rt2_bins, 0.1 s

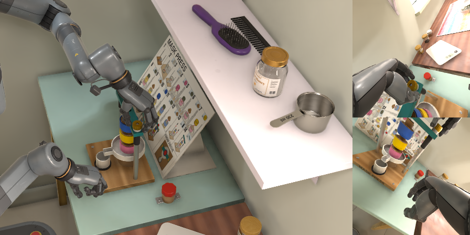R 310 -188 81, 0 0 -100, 100 0 0, 29, tips 16 24 123, 26 70 125, 6 69 124, -13 40 67. L 480 -115 249, -1 0 -100, -82 58 1, 35, tips 17 -21 124, 26 -72 125, 6 -73 125, -13 -41 66. Base. Camera 139 -1202 1350, 29 67 -68, 94 -32 8

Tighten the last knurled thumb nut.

0 128 128 128 128 128 128 179 128 128 128 128 128 128 128 128 128 128 128 128 128 128 128 127 128 163 164 128 128 128 128 128 128 128 128 128 128 128 128 128 128 128
